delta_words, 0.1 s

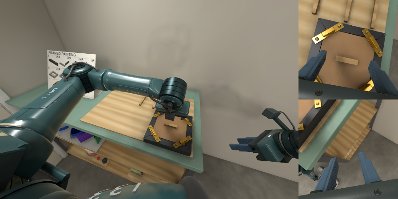R 332 374 205, -25 85 47, 89 1 46, 40. L 98 338 321, 17 88 45, 94 -1 -33, 81. Base. Camera 462, 0 62 78, 100 0 0

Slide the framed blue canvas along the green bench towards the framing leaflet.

R right 0 tipaway 0 L right 5 near 1 tipaway 0 B500500500
